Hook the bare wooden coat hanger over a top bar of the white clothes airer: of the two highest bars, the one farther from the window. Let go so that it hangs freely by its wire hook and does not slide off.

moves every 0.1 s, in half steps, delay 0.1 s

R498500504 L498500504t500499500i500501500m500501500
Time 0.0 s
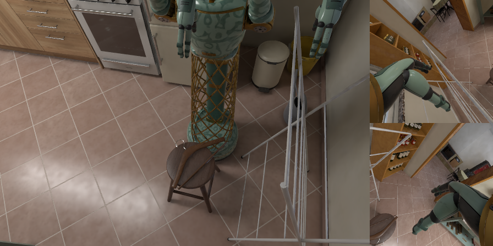C559 R495616382500600500474500404080t513490603i518589604m503590605e465601439 L575616375500600500527500596080t513510603i518411604m503411605e545598423

R486496505499502496500 L491498502500504503500t500495501i500505501m500505500
R468488507497506492500 L483496500502510506500t500496501i500506501
R442480508495510486500 L467494499503518510500t500493501i500507501m500505500
R418474510495512479500 L453496500503526515500m500505500
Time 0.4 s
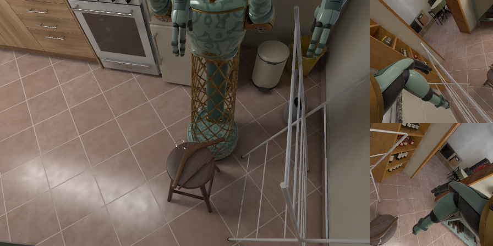C559 R491614383504600498471500404080t513490603i518589604m503590605e463600440 L573616374497600501532500595078t513507604i518416605m503415605e546598423

R406472514495514476500 L444500502505532516500t500494501m500502500
R403476517493516478500 L441506504505534516500t500483501i500510501m500506500
R404482521493516478500 L440516507505534514500t500495500i500502500m500502500
R406486524493516478500 L443528507507534510500t500487500i500508500m500506500e494500505
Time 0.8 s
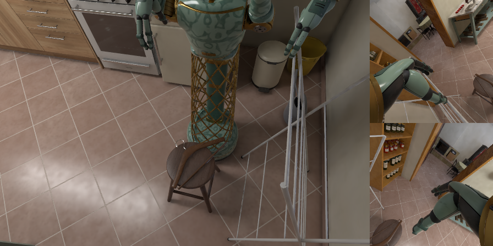C559 R468608385523597492459502409080t513490603i518589604m503590605e445603446 L559617374486599508556501583058t513493606i518425606m504420605e546598422

R417492526495514479500 L446534508509534506500t500508499i500495499m500499500e497496510
R433496524495512484500 L448538511510534503500m500499500e498498507
R451500518496508488500 L456542510510534500500t500510499e497502500
R467500512497506492500 L463544510510534497500e500504493
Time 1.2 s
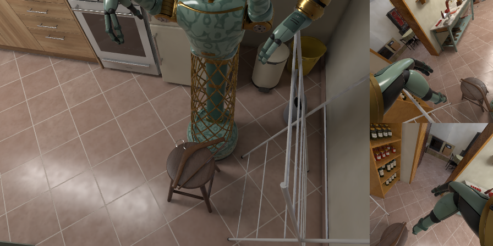C559 R453607390535592486452505412080t513490603i518589604m503590605e435607452 L547625376487597519576497565066t513499605i518421605m504420605e545597425

R483500507499504496500 L467544509510534497500e502504489
R496500505 L472544509509534496500e502504486
L477544509511534494500e503506483
L478542511510536493500e503508480
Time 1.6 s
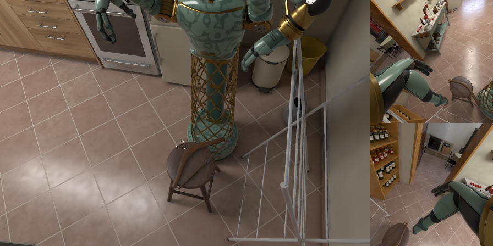C559 R450607390537592485451505413080t513490603i518589604m503590605e434607453 L541634378496596528588491546068t513501604i518420605m504420605e545598424

L480542510508536494500e498510477
R502500503 L480544510508534494500e495514474
L480548507508534494500e500516473
L482550506508536497500e499518468
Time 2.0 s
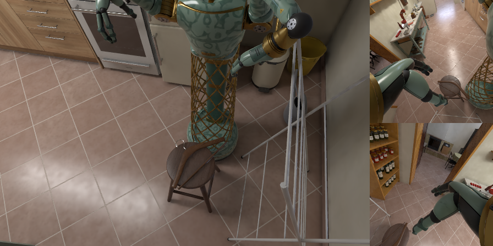C559 R451607390537592485451505413080t513490603i518589604m503590605e434607453 L536644380509594534597483520068t513501604i518420605m504420605e544599420

L485552503506536498500
L486556501505534496500
L483560500503534498500
L483566500504536499500
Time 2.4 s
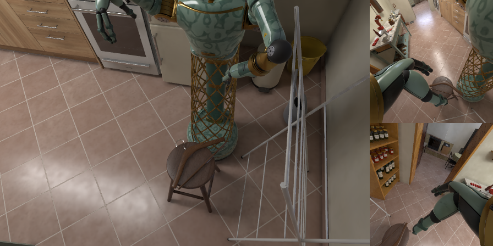C559 R451607390537592485451505413080t513490603i518589604m503590605e434607453 L532655380521591535598481493068t513501604i518420605m504420605e542604414

L483572500504536502500
L480576500502536506500
L477582499500534510500
L477588502501534514500
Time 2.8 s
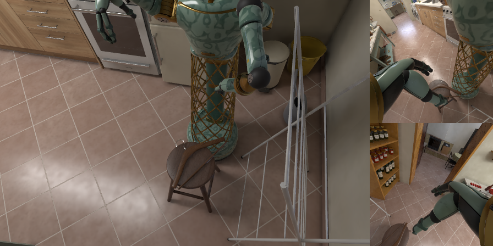C559 R450607390537592485451505413080t513490603i518589604m503590605e434607453 L528672379528591531592484466068t513501604i518420605m504420605e538611407

L473590507500532517500
L469592513499528523500e496552468
L464590519497524527500e499550471
L459588522496522528500e494554475
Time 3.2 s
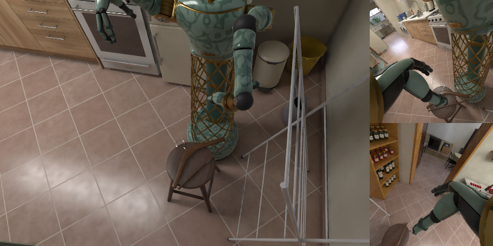C559 R450607390537592485451505413080t513490603i518589604m503590605e434607453 L519694380519595525582499443068t513501604i518420605m504420605e536624399

L453584530496520528500e489554481
L443580534493518525500e484550489
L434572539489514523500e479544495
L429564542486512518500e480536500
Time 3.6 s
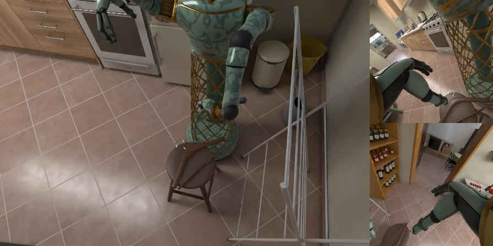C559 R451607390537592485451505413080t513490603i518589604m503590605e434607453 L508710386506598520574510433068t513501604i518420605m504420605e533632397

L426554547484512512500e478532504
L421546551483512507500e476530508
L428534548485510506500e472526513
L442524543487508502500e476518515
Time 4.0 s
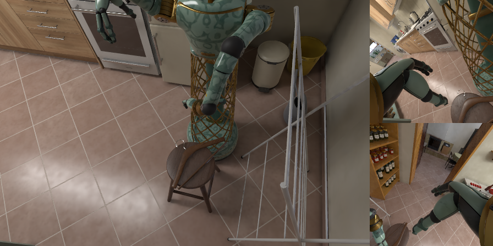C559 R450607390537592485451505413080t513490603i518589604m503590605e434607453 L491722396499600509566507425068t513501604i518420605m504420605e528638398

L457516536488506501500e479514513
L470510527491504502500
L486506518
hold
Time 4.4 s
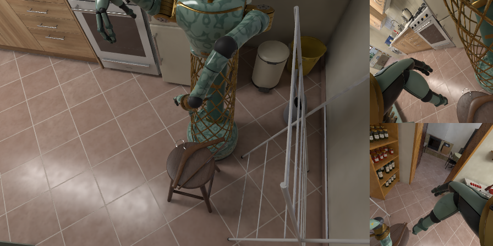C559 R450607390537592485451505413080t513490603i518589604m503590605e434607453 L481726402499600502563502422068t513501604i518420605m504420605e523641401

L502500503
hold
hold
hold
L504498502
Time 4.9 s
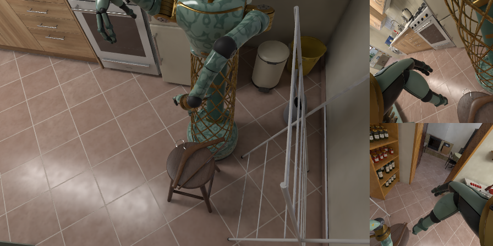C559 R450607390537592485451505413080t513490603i518589604m503590605e434607453 L481726402499600502563502422068t513501604i518420605m504420605e522641401

R506500505 L505498504
L506498505
hold
hold
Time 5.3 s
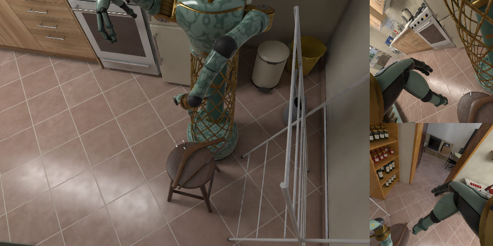C559 R451607391537592485451505413080t513490603i518589604m503590605e434607453 L481726403499600502563502422068t513501604i518420605m504420605e523640401

hold
R502502503 L504502502
R502506503e499508498 L504506502e500512500
R505512504e500516497 L504512502e500518500
R505518504e501522494 L504518502e500524500
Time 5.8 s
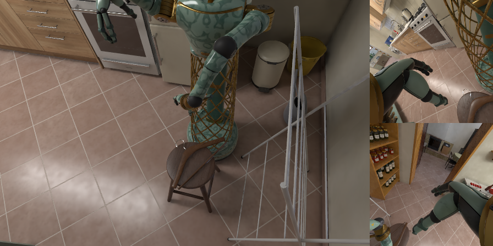C559 R451608391537592485451505413080t513490603i518589604m503590605e434609453 L481727403499600502563502422068t513501604i518420605m504420605e523642401

R504526502e501528494 L504524502e500530500
R504532502e500534497 L502530503e498538501
R504538502e500540497 L502536503e498544501
R504542502e498544497 L504542502e498548501
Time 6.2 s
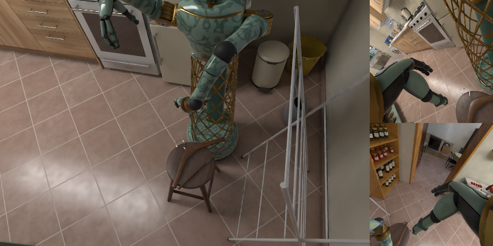C559 R451613391537592485451505413080t513490603i518589604m503590605e434613453 L481732403499600502563502422068t513501604i518420605m504420605e523647401

R504548502e493546498 L504548502e497554500
R502546503e494546499 L502546503e497552500
R502542503e498544497 L502542503e500548500
R504538502e499542496 L504538502e500544500
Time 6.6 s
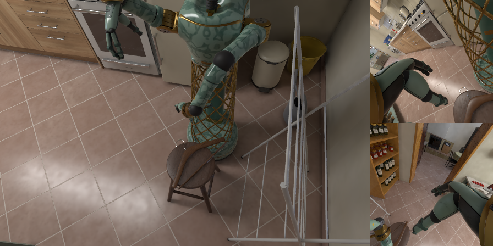C559 R451624391537592485451505413080t513490603i518589604m503590605e432625454 L481743403499600502563502422068t513501604i518420605m504420605e523659401

R504538502e499540496 L504536502e498542501
R504536502e500540497 L504534502e498542501
R504538502e500540497 L502536503e498544501
R505538504e500540497 L502536503e500544500
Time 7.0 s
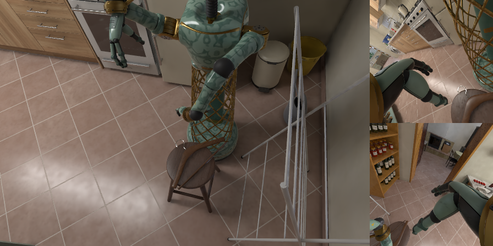C559 R451631391537592485451505413080t513490603i518589604m503590605e432631454 L482750403499600502563502422068t513501604i518420605m504420605e523665401

R504540502e500542497 L503538500e500546500
R504538502e502542496 L503538500e498544501
R504540502e499544496 L502542503e498546501
R502540503e498542497 L504540502e498546501
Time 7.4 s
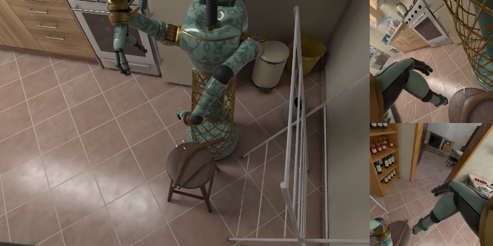C559 R451640391537592485451505413080t513490603i518589604m503590605e433640454 L481759403499600502563502422068t513501604i518420605m504420605e523674401

R502540503e498542497 L504538502e500544500
R504538502e500540497 L502538503e500544500
R504538502e500540497 L502538503e498544501
R504534502e502540496 L504534502e498540501
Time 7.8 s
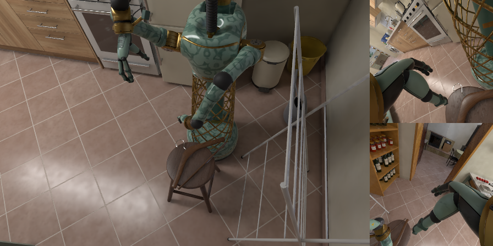C559 R451650391537592485451505413080t513490603i518589604m503590605e432650454 L481769403499600502563502422068t513501604i518420605m504420605e522684401

R504536502e501540494 L504534502e500540500
R504538502e499540496 L501538502e500544500
R502540503e499540498 L501540502e498546501
R501540502e500542497 L504538502e498544501
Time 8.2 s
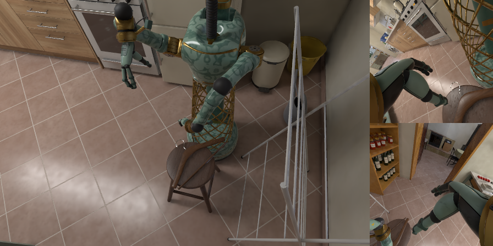C559 R451658391537592485451505413080t513490603i518589604m503590605e432659454 L481777403499600502563502422068t513501604i518420605m504420605e522693401

R504538502e502542496 L504538502e500542500
R504538502e501542494 L501538502e500544500
R504538502e499542496 L501538502e498544501
R504538502e500540497 L504538502e498542501
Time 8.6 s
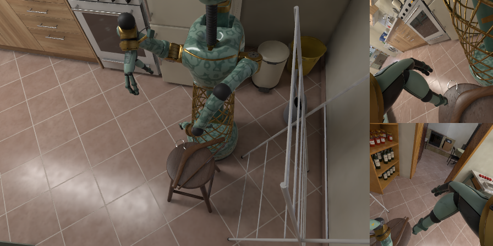C559 R451666391537592485451505413080t513490603i518589604m503590605e433665454 L481784403499600502563502422068t513501604i518420605m504420605e523699401

R502538503e500540497 L504538502e500542500
R502540503e499542498 L502540503e500544500
R503540500e499542496 L501538502e498544501
R503538500e502540496 L503536500e498542501
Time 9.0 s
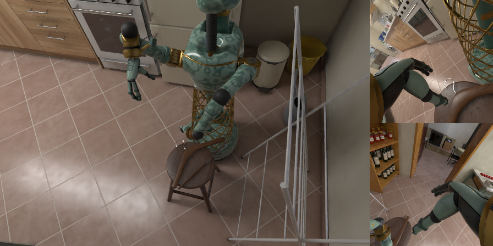C559 R451674391537592485451505413080t513490603i518589604m503590605e432674454 L482793403499600502563502422068t513501604i518420605m504420605e523708401

R504538502e500542497 L504538502e500544500
R504540502e498542497 L502540503e500544500
R502538503e499540496 L501536502e498542501
R501538502e500542497 L503538500e498544501
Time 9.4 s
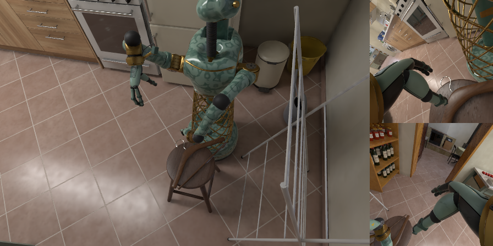C559 R451684391537592485451505413080t513490603i518589604m503590605e432684454 L482803403499600502563502422068t513501604i518420605m504420605e522718401

R504538502e500542497 L504540502e500544500
R504540502e499542498 L502540503e500544500
R504540502e499542498 L501538502e500544500
R501538502e500542497 L501538502e498544501
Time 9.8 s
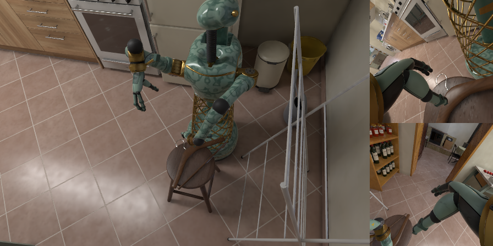C559 R451692391537592485451505413080t513490603i518589604m503590605e432693454 L482811403499600502563502422068t513501604i518420605m504420605e523727401

R501538502e500542497 L501538502e498542501
R504540502e500542497 L504538502e500544500
R504538502e502542496 L504538502e500542500
R504532502e505540494 L501534502e500538500
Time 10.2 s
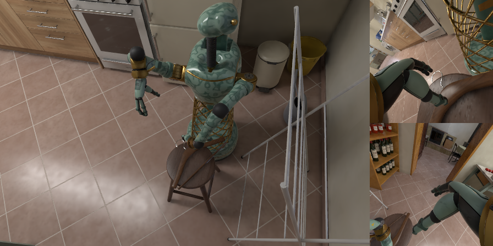C559 R451700391537592485451505413080t513490603i518589604m503590605e433699454 L482819403499600502563502422068t513501604i518420605m504420605e523733401

R501526502e508534494 L501526502e500532500
R501520502e505526496 L503520500e500526500
R504514502e500516497 L503514500
R504508502e498510497
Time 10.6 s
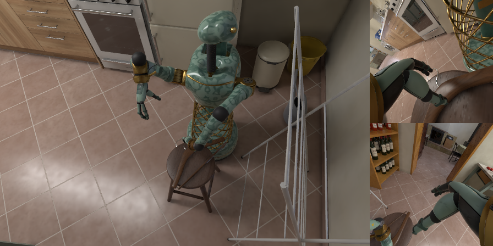C559 R451706391537592485451505413080t513490603i518589604m503590605e434706453 L482825403499600502563502422068t513501604i518420605m504420605e523740401

L502502503
hold
hold
L503502500
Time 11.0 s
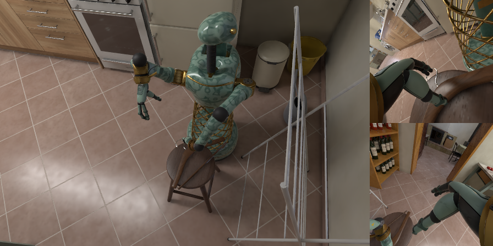C559 R451707391537592485451505413080t513490603i518589604m503590605e434707453 L482825403499600502563502422068t513501604i518420605m504420605e523740401

L502508499
L503516498
L503526498
L502532499
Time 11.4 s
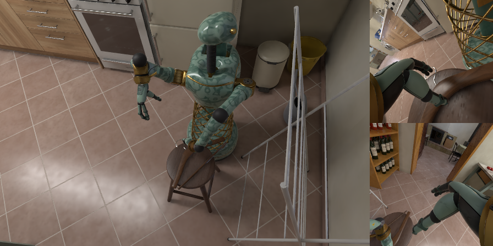C559 R451707391537592485451505413080t513490603i518589604m503590605e434707453 L482829402499600502563502422068t513501604i518420605m504420605e523744401

L503536500497502500500
L503536500
L501530502
L502522503
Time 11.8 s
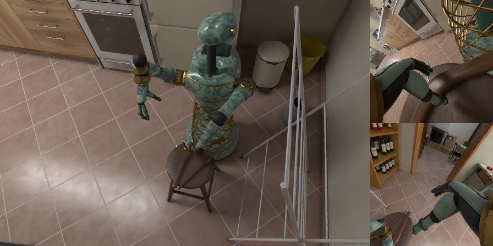C559 R451707391537592485451505413080t513490603i518589604m503590605e434707453 L482836402499600501562501422068t513501604i518420605m504420605e522750401

L504516502
L503512500
hold
hold
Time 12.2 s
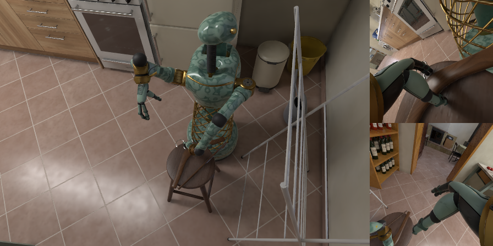C559 R451707391537592485451505413080t513490603i518589604m503590605e434707453 L482838402499600501562501422069t513502604i518420605m504420605e522753401

hold
Lt500494500i500505500m500505500
hold
Li500505500
Lt500493500i500505500m500506500
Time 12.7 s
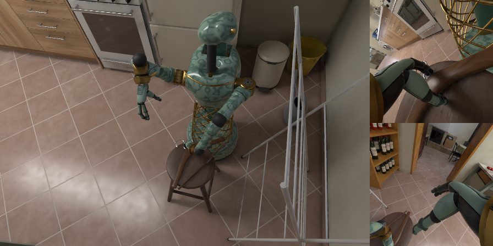C559 R451707391537592485451505413080t513490603i518589604m503590605e434707453 L482838402499600501562501422065t513500604i518424605m504422605e522754401

Lt500493500i500505500
Lt500493500i500505500m500505500
Lt500493500i500506500m500505500
Lt500492500m500505500
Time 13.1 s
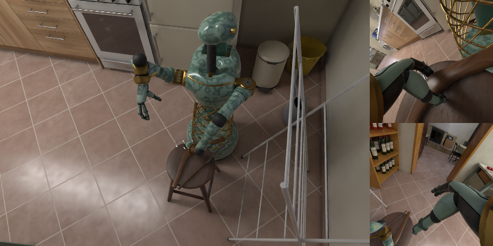C559 R451707391537592485451505413080t513490603i518589604m503590605e434707453 L482838402499600501562501422058t513497604i518427605m504426605e522753402

Li500506501m500505501
Lt500493501m500505501
Lt500493501i500505500m500499501
L503506500t500499501i500503500m500499500
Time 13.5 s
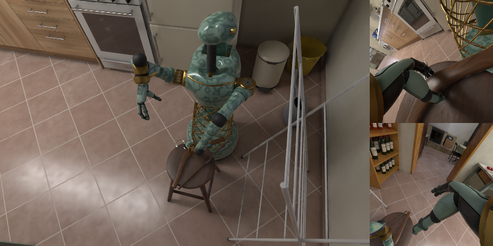C559 R451707391537592485451505413080t513490603i518589604m503590605e434707453 L482838402499600501562501422050t513493604i518430606m504430605e522753402

Li500504500
Lt500494500i500504500m500503500
Lt501477496i500514497m500509498
L503506500501500502500t503462489i499524494m500514497
Lt504458486i499526493m500514497
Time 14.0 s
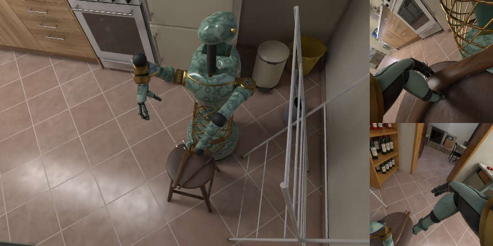C559 R451707391537592485451505413080t513490603i518589604m503590605e434707453 L482838402499600500562501422045t513491605i518434605m504432605e522753402

Lt504457485i499525493m500515497
Lt503472488i500522492m500512497
Lt503475490m500508498
Lt503475490i498522493m500507499
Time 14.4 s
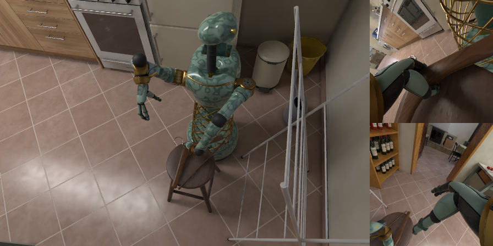C559 R451707391537592485451505413080t513490603i518589604m503590605e434707453 L482839402499600501562501422012t514471600i519446602m504447602e522754402

L502490496498498501500t504474489i494519494m500504500
L499470488498496501500t505473488i493517494m500504499e508478491
L496442478498492504500t506471486
L496414468494488505500t507470486i493518493
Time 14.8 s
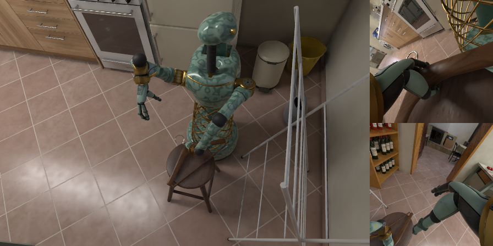C559 R451707391537592485451505413080t513490603i518589604m503590605e434707453 L481836400499600500563501423012t511474602i523449602m504449602e523751401

L497398465490484507500
L497396465490482510500i500518494
L498398464489482513500
L498398464489480516500e539430506
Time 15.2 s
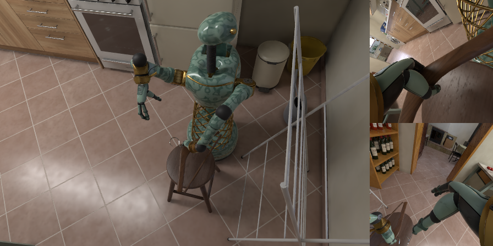C559 R451707391537592485451505413080t513490603i518589604m503590605e434707453 L480813391493599492573500432012t514474602i516447602m504452601e528728401

L499400461487478519500
L500404460487478522500
L499408458488478524500
L501414457486476525500t503471486m500503499
